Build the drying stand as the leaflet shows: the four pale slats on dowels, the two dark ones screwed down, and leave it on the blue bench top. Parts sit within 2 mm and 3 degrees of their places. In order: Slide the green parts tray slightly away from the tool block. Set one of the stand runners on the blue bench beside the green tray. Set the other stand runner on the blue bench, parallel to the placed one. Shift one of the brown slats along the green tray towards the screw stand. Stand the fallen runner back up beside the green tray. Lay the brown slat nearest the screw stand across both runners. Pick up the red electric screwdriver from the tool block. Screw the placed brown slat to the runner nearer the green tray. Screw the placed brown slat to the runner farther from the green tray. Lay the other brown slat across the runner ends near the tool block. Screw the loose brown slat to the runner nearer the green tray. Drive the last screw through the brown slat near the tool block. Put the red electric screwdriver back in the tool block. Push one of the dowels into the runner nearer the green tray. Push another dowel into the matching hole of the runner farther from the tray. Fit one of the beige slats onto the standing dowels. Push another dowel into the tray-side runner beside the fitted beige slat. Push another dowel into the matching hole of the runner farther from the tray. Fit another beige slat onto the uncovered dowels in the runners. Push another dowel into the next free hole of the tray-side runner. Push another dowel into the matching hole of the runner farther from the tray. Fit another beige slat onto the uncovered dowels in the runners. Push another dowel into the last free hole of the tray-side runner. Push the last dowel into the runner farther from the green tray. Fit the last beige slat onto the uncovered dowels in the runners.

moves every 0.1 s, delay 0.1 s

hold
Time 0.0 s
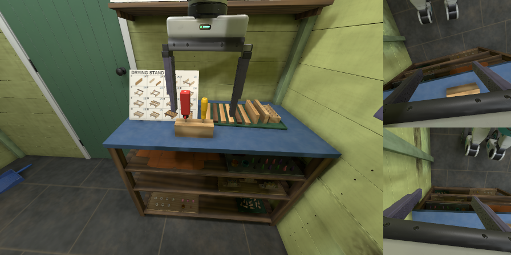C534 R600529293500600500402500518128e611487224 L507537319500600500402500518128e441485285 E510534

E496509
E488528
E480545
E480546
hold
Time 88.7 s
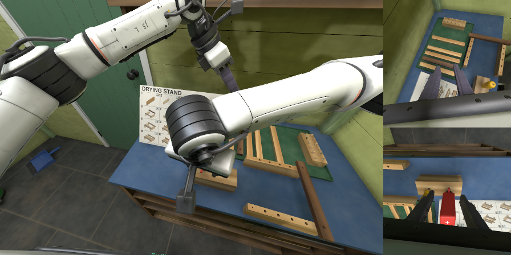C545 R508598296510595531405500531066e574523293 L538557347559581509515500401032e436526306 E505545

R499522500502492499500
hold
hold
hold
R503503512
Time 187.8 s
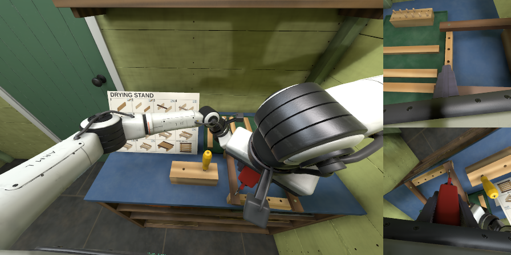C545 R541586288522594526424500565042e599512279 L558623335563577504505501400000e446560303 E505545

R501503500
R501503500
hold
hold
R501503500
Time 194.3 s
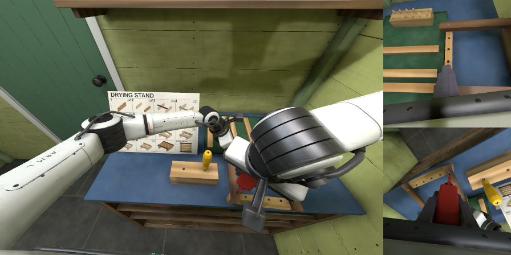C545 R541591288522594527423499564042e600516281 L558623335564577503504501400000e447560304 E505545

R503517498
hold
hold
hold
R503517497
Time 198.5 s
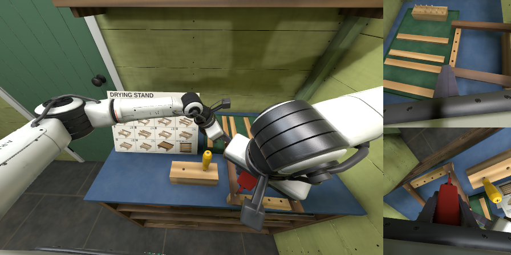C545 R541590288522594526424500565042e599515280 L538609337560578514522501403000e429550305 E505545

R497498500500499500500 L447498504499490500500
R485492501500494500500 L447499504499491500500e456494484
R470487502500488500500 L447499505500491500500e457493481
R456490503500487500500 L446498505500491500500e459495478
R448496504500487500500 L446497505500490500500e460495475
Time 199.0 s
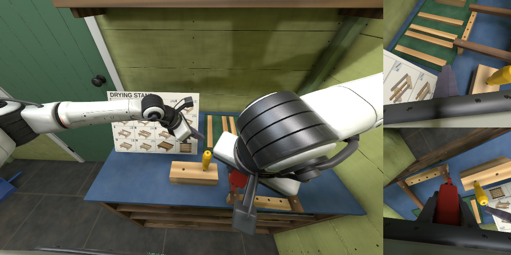C545 R529586289518594529416500554042e589512285 L506607340557578527542500409000e398547294 E505545

R444499506500487500500 L447497505500490500500
R445499509500486500500 L448498504500491500500
R448500516500485501500 L447498504500491500500
R453500525500483501500 L447498505500490500500
R465500537501483501500 L447498505500490500500
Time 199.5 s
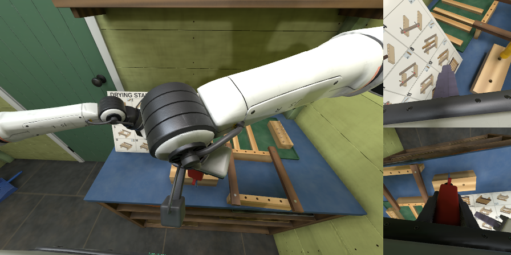C545 R502586295512594532405501532042e569513291 L480606342552577536557501418000e382545281 E505545

R478501545501485501500 L448498504500491500500
R488508540501486501500 L452497504500492500500
R493514530501488501500 L459498504500492500500
R498510516501493500500 L476499502
hold
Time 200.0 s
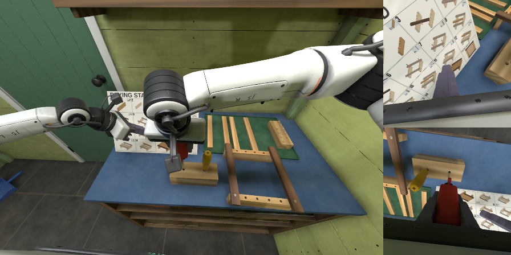C545 R493591314503594534400500506042e566519293 L454605344546577544569500428000e369543262 E505545

hold
R500499500
hold
hold
R500501499 L500500500
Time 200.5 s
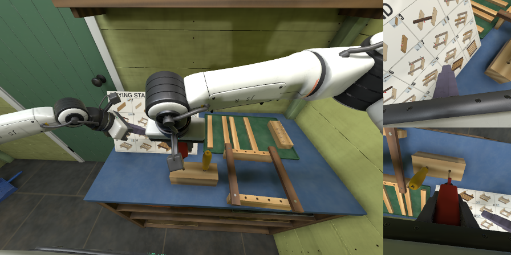C545 R493591314503594535400501506042e565519293 L454605345546577544569500428000e369543263 E505545

R499503498
R499507498
R499508499
R500505500
hold
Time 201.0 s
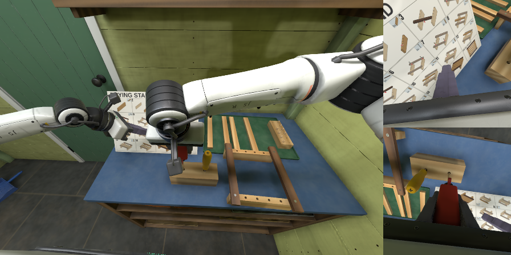C545 R492594314503594535400501506042e565520293 L454605345546577544569500428000e369543263 E505545

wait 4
R500498499
hold
hold
hold
R500510500
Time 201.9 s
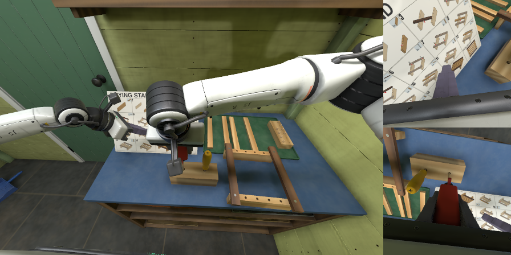C545 R492594313503594535400501506042e565520293 L454605345546577544569500428000e369543263 E505545

R500520500
R499525499
R500525500
R500520499
R500512499
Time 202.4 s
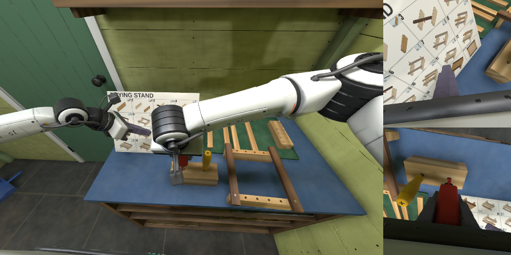C545 R492606313503594535400501506042e564527294 L454605345546577544569500428000e369543263 E505545

R500506499
R499503499
hold
hold
R500499499499500501500
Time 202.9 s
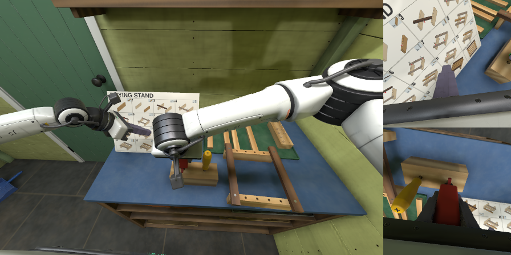C545 R492609313503594535400501506042e563528295 L454605345546577544569500428000e369543263 E505545

hold
hold
R499500499499500500524
hold
hold
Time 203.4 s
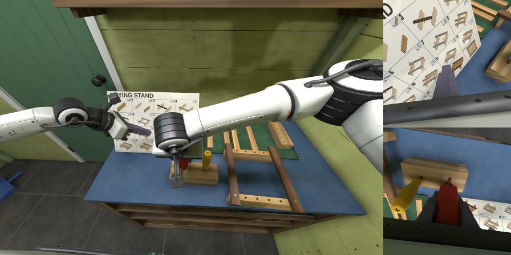C545 R492609313503594534400500506048e563528295 L454605345546577544569500428000e369543263 E505545

hold
R501500501
hold
R500500499
R500498493
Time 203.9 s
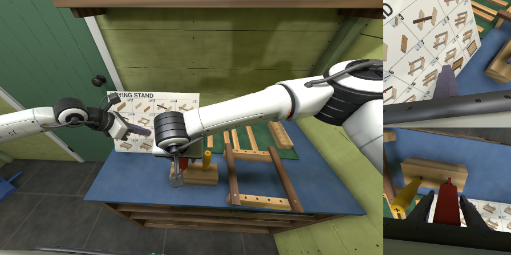C545 R492609313502594534400500506066e564528295 L454605345546577544569500428000e369543263 E505545

R499496486
R499493477
R499491470
R499491469
R498492472
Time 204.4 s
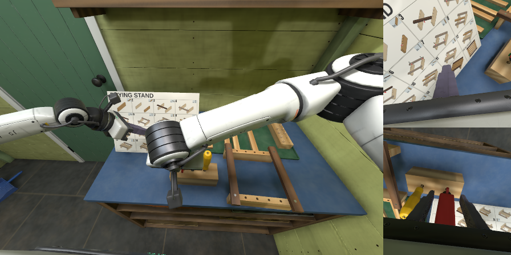C545 R492605301502594534400500506066e562525294 L454605345546577544569500428000e369543263 E505545

R499495483
hold
R500500500500500500500
hold
R502500499500501500460
R512496496497509501460
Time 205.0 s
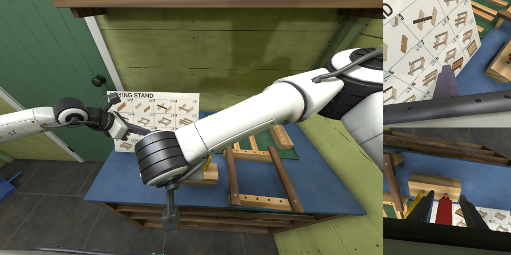C545 R491603296502594534400500506066e560524294 L454605345546577544569500428000e369543263 E505545

R524493491495518502460
R538497485495522503500e530497497
R549504481494523503467 Le500496501
R552507480494523503500
R550508480494524502500
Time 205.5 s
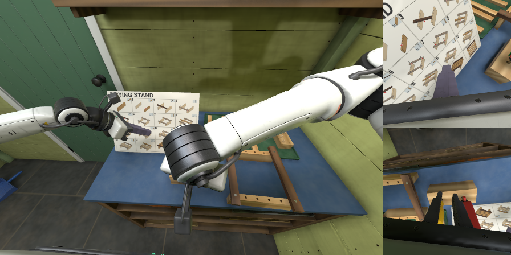C545 R507602290507596525407497537026e573524293 L454604345546577544569500428000e370542263 E505545

R549508481493524502500
R548507482493524502500
R547507485494524503500
R545507489495524504500
R543507494497524505500
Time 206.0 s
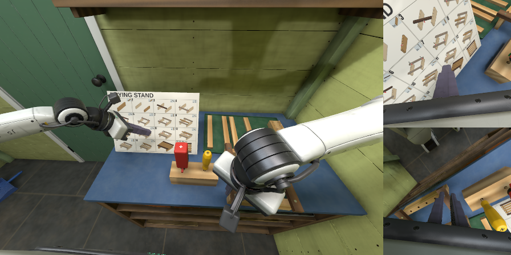C545 R536607279509599509436499577016e607530278 L454604345546577544569500428000e369542263 E505545

R542507499498524505500e549508453
R540506503498524505500e543506450
R538505509498524506500e536507448
R536506514498523506500e528507452
R535505519498523506500
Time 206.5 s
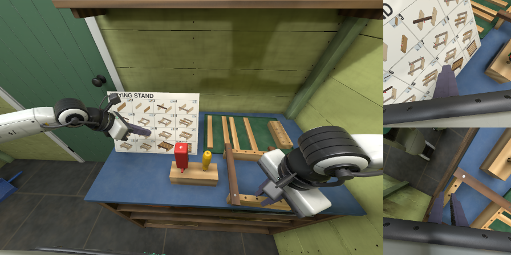C545 R558610281499600502478498597016e630534250 L454605345546577544569500428000e369542263 E505545

R534505524498524506500
R533505528499524506500
R531504533501524506500
R530503539503524505500
R528504542503524505500
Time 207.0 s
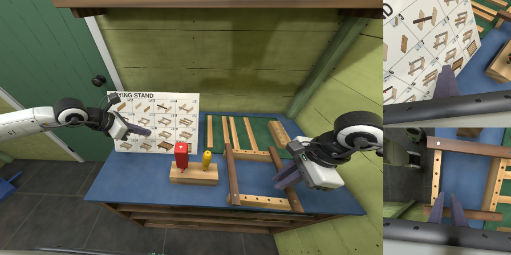C545 R575613294489599503519499598016e634537238 L454605345546577544569500428000e369542263 E505545

R528504544503524505500
R528503546504523505500
R528503545504523505500
R527504545504524505500e497500511
R527504546505524505500e497499513
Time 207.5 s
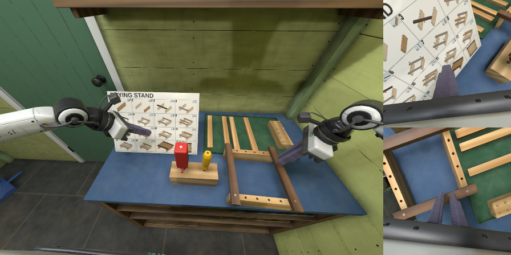C545 R592615320482597516564499577016e633538242 L454605345546577544569500428000e369542263 E505545

R528503546505524504500
R529503546506524503500
R529503546507524502500
R530503546507524502500
R530503547507524501500
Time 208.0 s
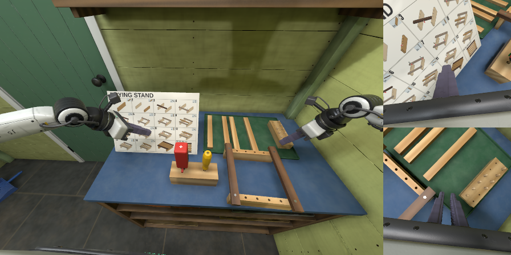C545 R609617345486593533591499540016e629540251 L454604345546577544569500428000e369542263 E505545

R530504547507524501500
R531504548508523501500
R531506546507523501500
R524511535506521500500e481506525
R514515522506518500500
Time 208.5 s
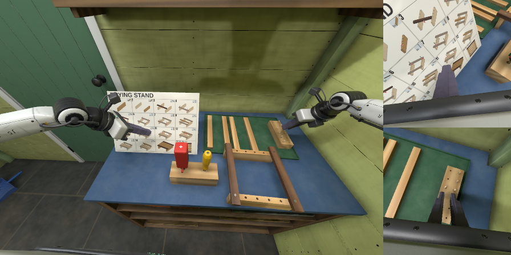C545 R626620369501589546600500497016e620544266 L454604345546577544569500428000e369542263 E505545

R506510511504510500500
hold
hold
hold
hold
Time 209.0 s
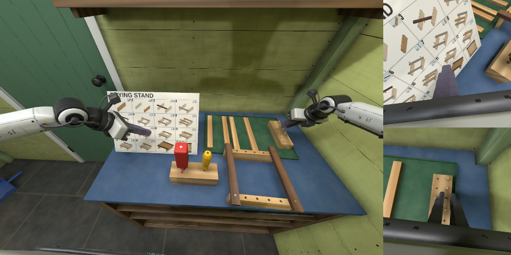C545 R629623373507587549599500485016e618545268 L454605345546577544569500428000e370542263 E505545

hold
R500505500500501500500
R500510500
R500513500
R500510501
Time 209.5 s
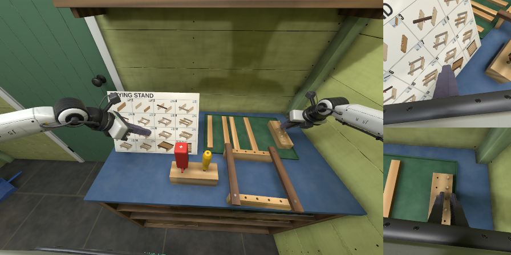C545 R629627373508587549599500484016e618547268 L454605345546577544569500428000e369542263 E505545

R499506501
hold
hold
hold
R500500500500500500484
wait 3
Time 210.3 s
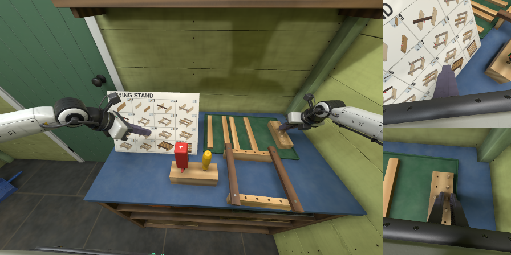C545 R628628373508587549599500484008e617548269 L454605345546577544569500428000e369542263 E505545

hold
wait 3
R500493500
R500486500
R500483500
R499483499
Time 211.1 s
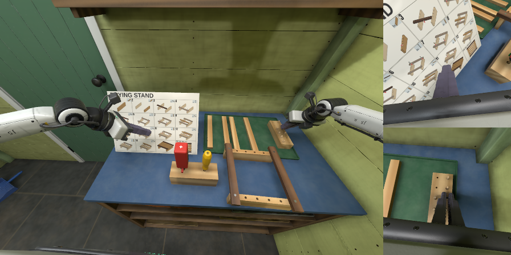C545 R628626373508587549599500484006e618546268 L454605345546577544569500428000e369542263 E505545

R496480496
R490478491
R479480481
R468485471
R463489466
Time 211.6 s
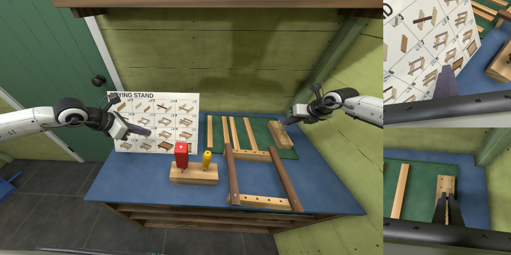C545 R622614367508586550599500484006e625539259 L454605345546577544569500428000e369542263 E505545

R462493465499500500500
R462494465e509492482
R461494465e507492486
R461494464
R462496464
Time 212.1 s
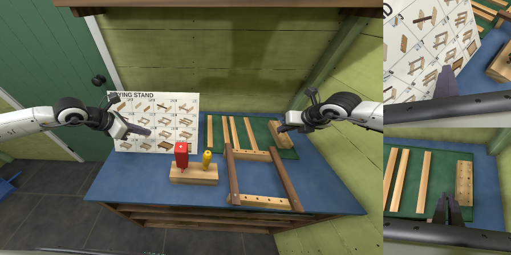C545 R603610350509586550599500484006e629535251 L454604345546577544569500428000e369542263 E505545

R462500465
R464506468
R476520478
R488531490
R496523497
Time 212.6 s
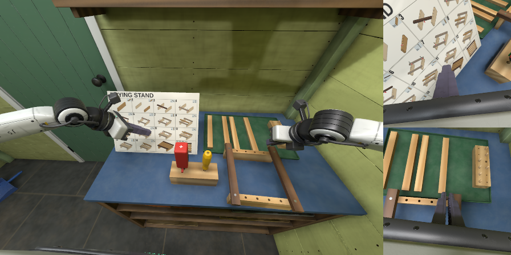C545 R584614333509587549599499483006e630538250 L454604345546577544569500428000e370542263 E505545

R499508499
hold
hold
R501502500
R502504499
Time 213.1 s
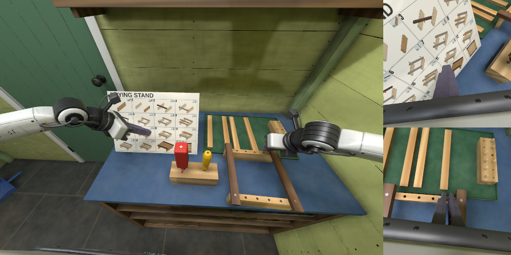C545 R583618332508587549599500484006e630539250 L454604345546577544569500428000e370542263 E505545

R501506499
R500507500
R500509500
R500511500e499500503
R500510500
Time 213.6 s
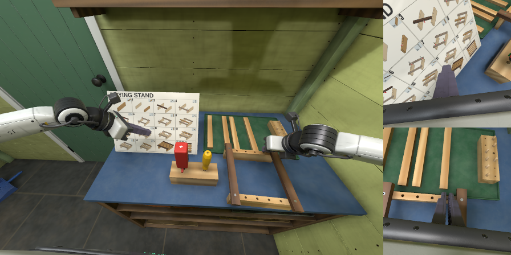C545 R584621332508587549599500484006e630540250 L454604345546577544569500428000e370542263 E505545

hold
hold
R500504500499500500510
R500501500499500500509
R500500500
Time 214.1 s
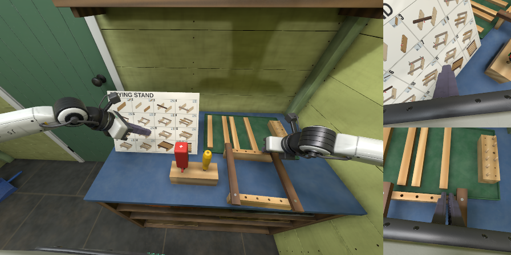C545 R584621332509586550599500484006e630539250 L454604345546577544569500428000e370542263 E505545

hold
hold
R500499500
R500496500
R500493500499500500500
R501493501492500501500
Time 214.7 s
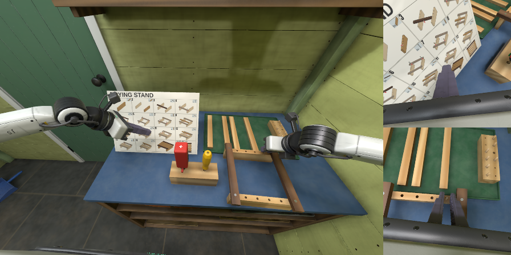C545 R583620332508587549599500484015e630539250 L454604345546577544569500428000e369542263 E505545

R501495502486500502500
R499497502489500502500
R500499501496500501500
hold
hold
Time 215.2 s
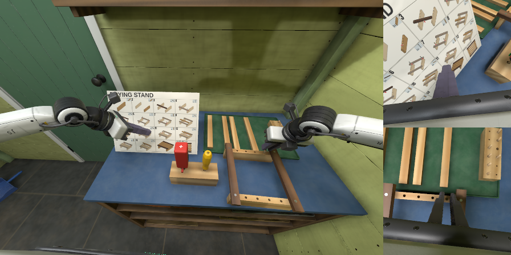C545 R584618333506593536599500484015e628537254 L454604345546577544569500428000e370542263 E505545

hold
hold
R500500499500500500485
hold
hold
hold
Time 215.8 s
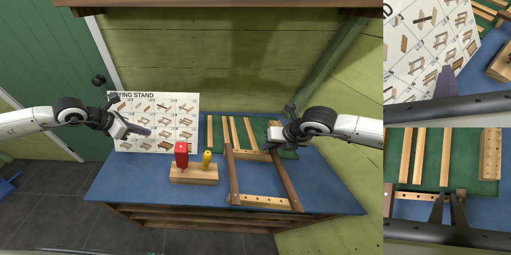C545 R584618333506593536599500484005e628537254 L454604345546577544569500428000e369542263 E505545

hold
hold
R500503499496500501500
R500507497489500502500
R500511496488500502500
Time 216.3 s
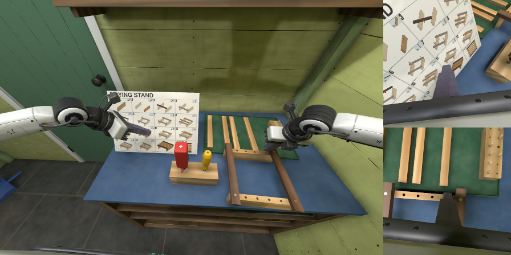C545 R584619332505595532599500484000e628537255 L454604345546577544569500428000e369542263 E505545

R500518495
R501526493
R502530492
R502531491
R502530491
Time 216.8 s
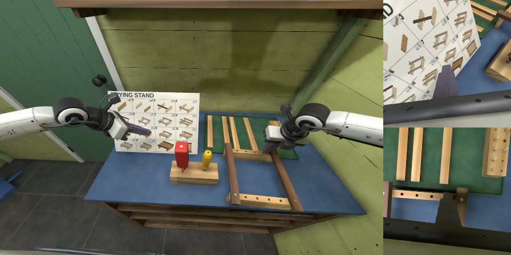C545 R585623333504596528599501484000e627538258 L454604345546577544569500428000e370542264 E505545

hold
hold
R501512494e497499506
R499499497
R498495500
